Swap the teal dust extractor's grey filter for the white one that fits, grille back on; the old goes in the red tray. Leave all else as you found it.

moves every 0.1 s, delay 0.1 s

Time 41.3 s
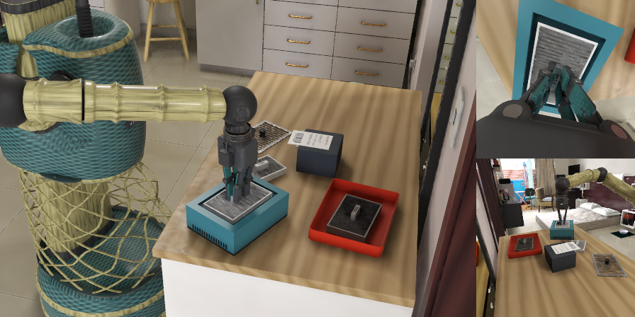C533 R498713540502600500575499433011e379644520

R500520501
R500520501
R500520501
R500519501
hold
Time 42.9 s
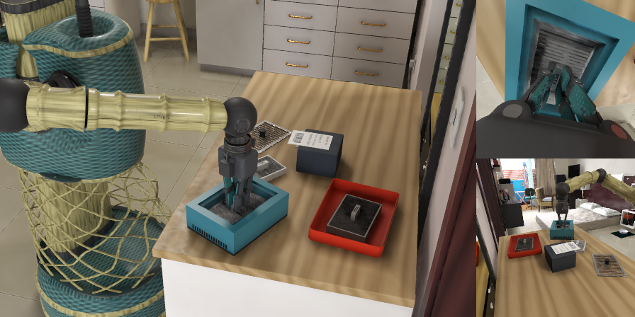C533 R499720540501600500575499433011e380646519

R500511501
R500502501501500501534e501503499
R500500501
hold
hold
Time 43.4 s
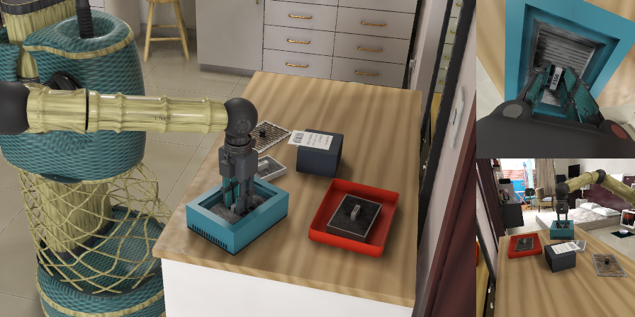C533 R499720540501600500575500433046e380646519

R500498501
R500488500
R500477502
R503470516
R506471532e509484511
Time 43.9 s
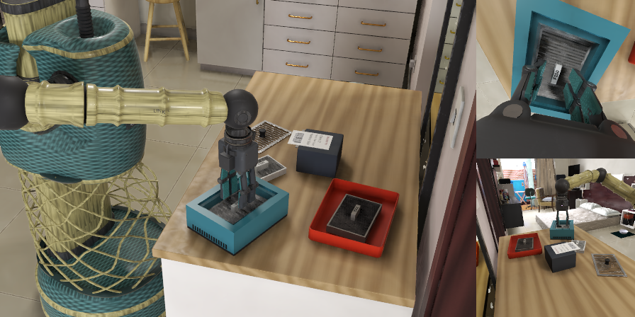C533 R499711543501600501575500433045e380642521

R509481544e515485512
R510493551e520486514
R510499553e522487515
R510499554e523487516
R510499554e525487517
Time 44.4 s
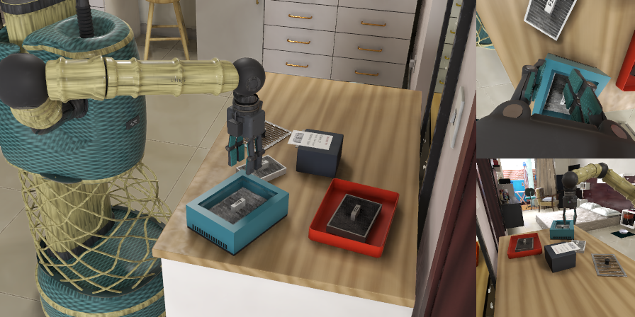C533 R504706569500600500575500433045e391634529

R510500554e526487519
R510501554e526488520
R510500554e527488522
R510499553e527488523
R510500553e527489524
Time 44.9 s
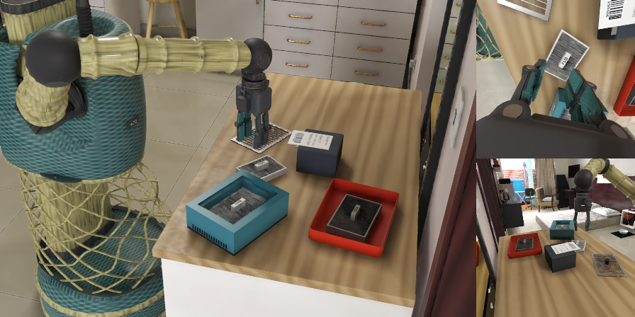C533 R509706598500600500575500433045e405627541

R510500553e528490526
R510500554e528490527
R510502554e529491529
R510505553e529493530
R510510551e529497529
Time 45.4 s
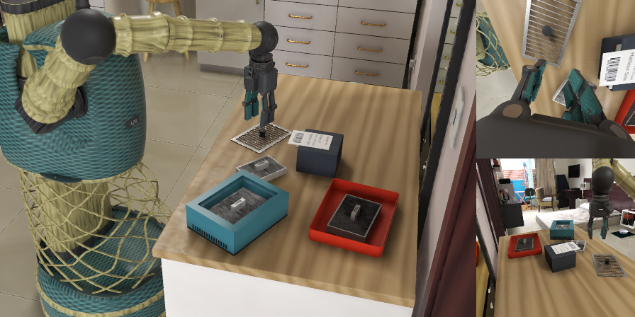C533 R514708628500600500575500433045e421621557

R509516547e529500527
R506522531e522503518
R502523514e514506507
R500516502
R500506499
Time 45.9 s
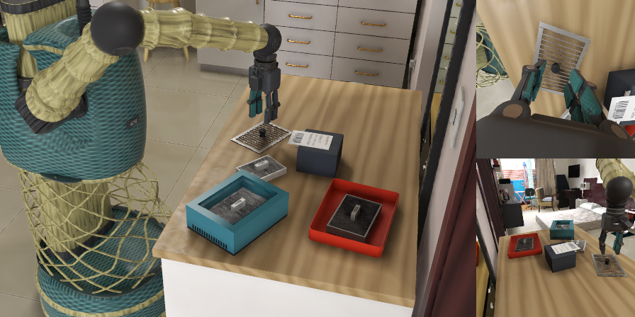C533 R517717642500600500575500433045e431623565

hold
hold
R500500500
hold
R500502500
R500509500
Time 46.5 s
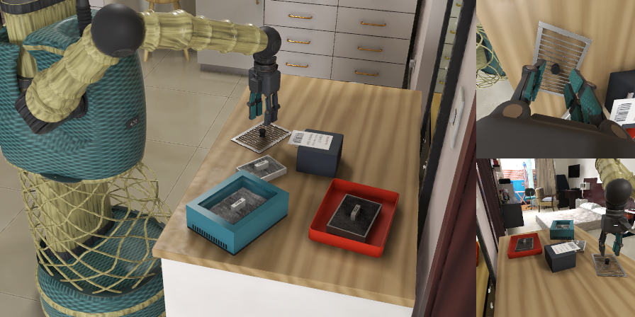C533 R517718642500600501575500433045e431623565

R500517500
R500522501
R499523500e508509498
R499519500
R500514500
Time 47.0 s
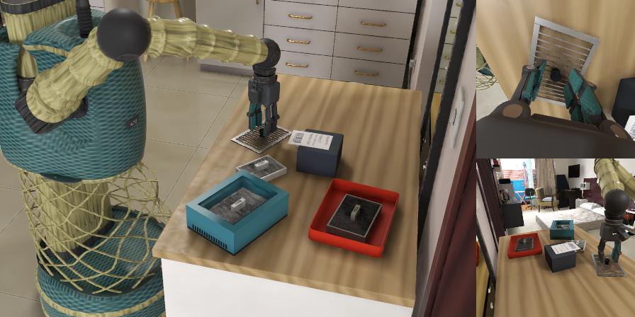C533 R517728641500600501575501433045e435626564

R500507501
R500502501
hold
R500499500500500500460
R500500500500500500460
R500500500500500500460
hold
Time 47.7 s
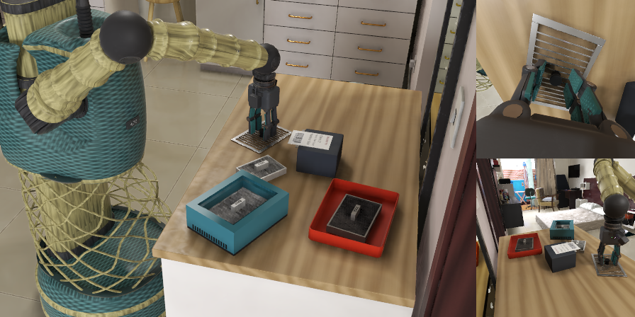C533 R517730642500600501575500433045e435627565

hold
hold
R500500500500500500469
hold
hold
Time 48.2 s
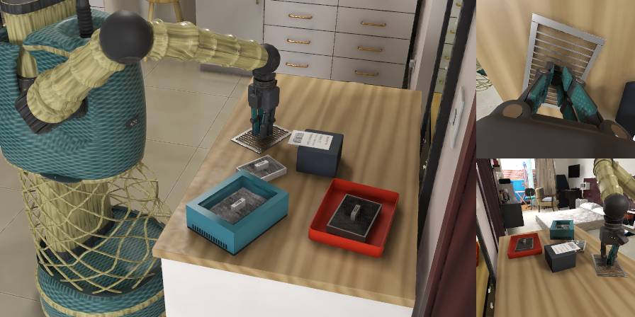C533 R517730642500600501575500433017e435627565

hold
R500487500
R500473499
R499459495e484489496
R497452489e480489492
R496454476e474490486
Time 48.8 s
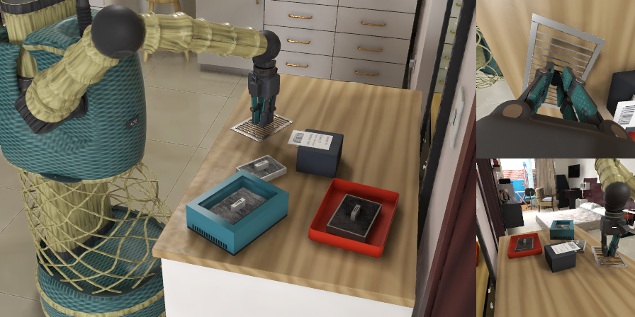C533 R516715639500600501575500434017e429622563

R493462465e472494480
R491478454e471501474
R491491447e471506471
R490499445e472510471
R490499445e473510472
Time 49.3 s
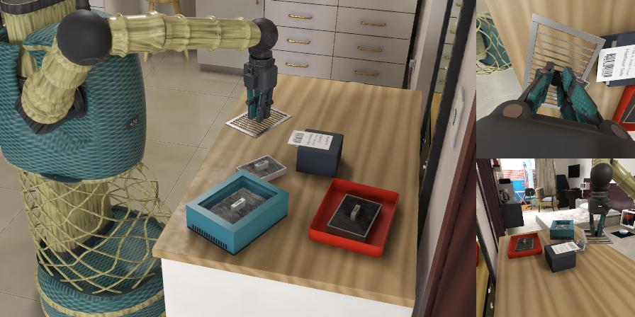C533 R512704614500600501575500434017e413623549

R490499446e473510473
R490499446e473511475
R490500445e473512477
R490500445e474513478
R490499445e475513480
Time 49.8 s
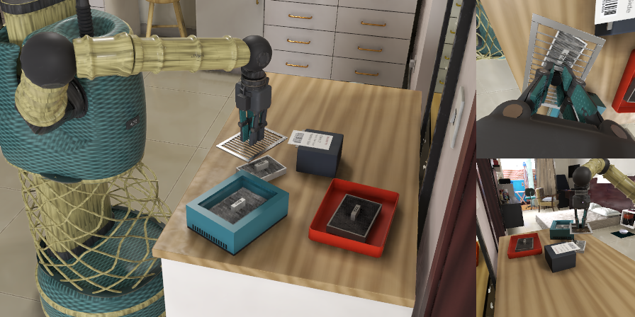C533 R507703584500600501575500434017e397630535

R490499446e476513482
R490499446e477513483
R490500446e478513484
R490501446e480514485
R491503447e482514487
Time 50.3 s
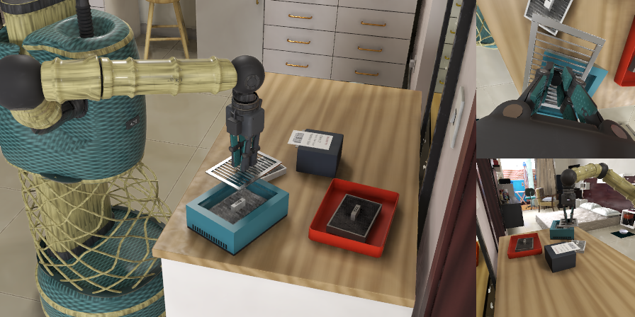C533 R501704554500600501575500434017e384638525

R493507457e487512490
R495510469e492510492
R498511485e497507495
R499510496
R500506501
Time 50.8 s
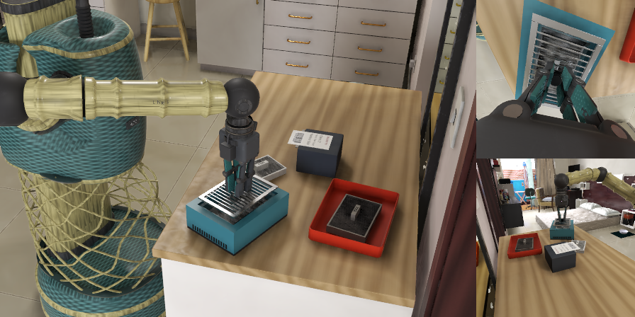C533 R499709540500600501575500434017e380643521

R500502501
hold
hold
hold
R500500501498500500500
R500502501496500500500
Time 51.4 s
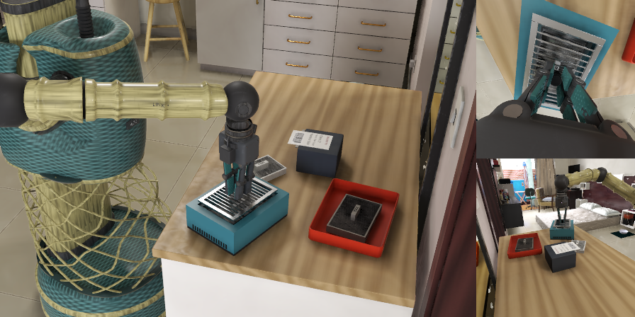C533 R499710540500600500575499433017e380643521

R500503501496500500500
R500504501
R500504501499500499500
R500503503
R500502503501500500500
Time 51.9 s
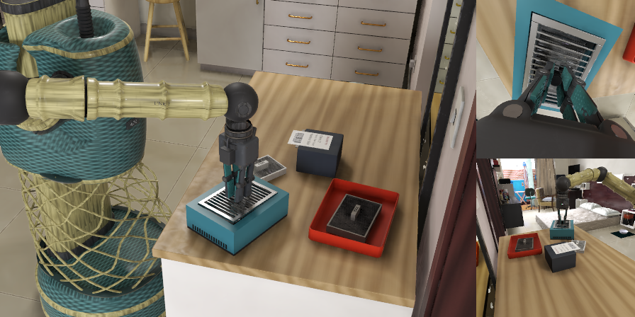C533 R499712540502600496575496434017e380642521

R500503501503500502500
R500505500505500502500
R500505499
R500504499
hold
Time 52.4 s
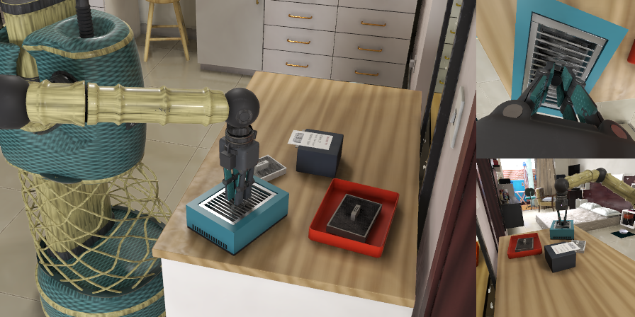C533 R499714540500600501575501434017e380644520

hold
R500501500
R500500500500500500528
hold
hold
hold
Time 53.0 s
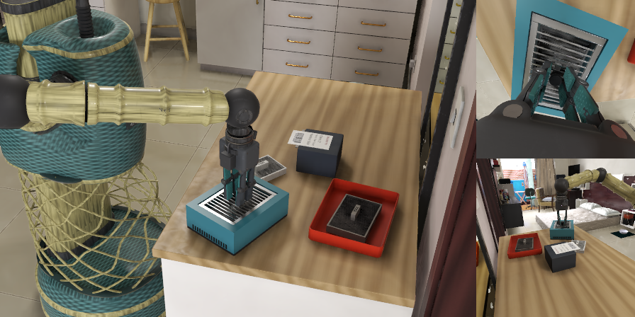C533 R499714540500600501575501434045e380644520

R500497501
R500487501e499498501
R500475500e498494503
R500461500e497488506
R501453501e498485509
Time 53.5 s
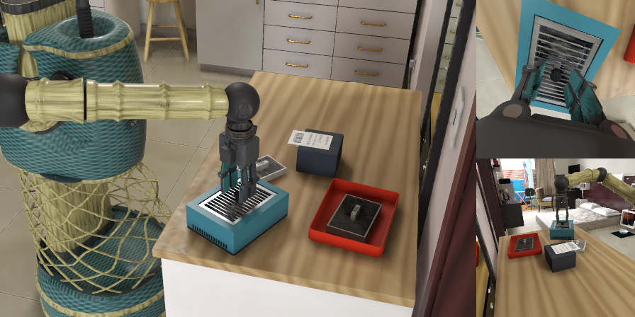C533 R499707540500600501575501434045e379641522

R501458501e499487508
R500469500
R500484500
hold
hold
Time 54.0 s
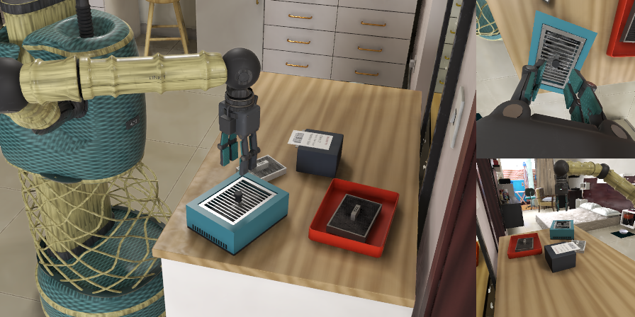C533 R499690540500600501575501434045e379637525

hold
hold
hold
hold
hold
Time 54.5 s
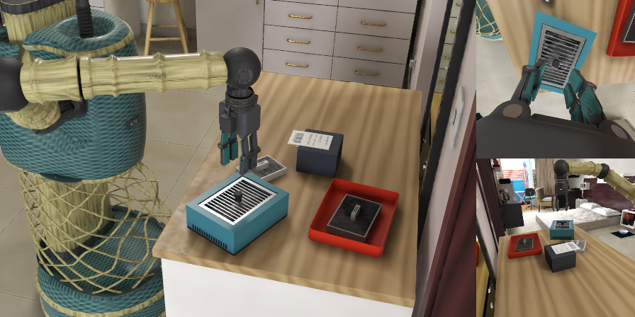C533 R499690540500600501575501434045e379637525

hold
hold
hold
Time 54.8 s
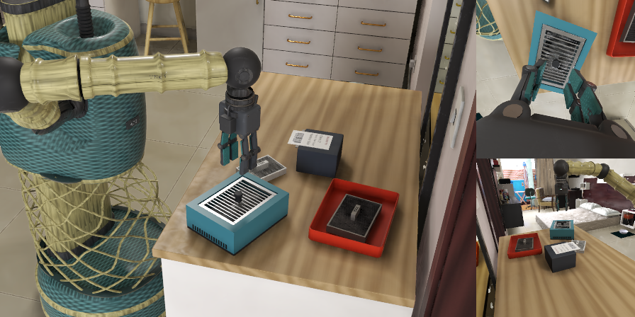C533 R499690540500600501575501434045e379637525

hold
hold
hold
R500499501
done
